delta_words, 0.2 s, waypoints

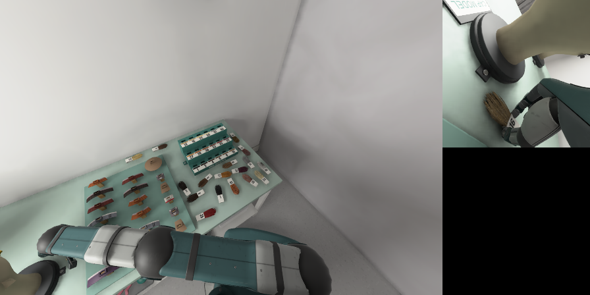R -607 701 91, -13 93 34, -94 0 -34, 10, tips 15 28 124, 15 63 125, 6 44 72. Base. Head 13 50. Camera 715, 0 77 64, 100 0 0

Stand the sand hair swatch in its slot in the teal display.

R up 4 tipaway 0 close 10t501504500i501496500m500500497 B500500500
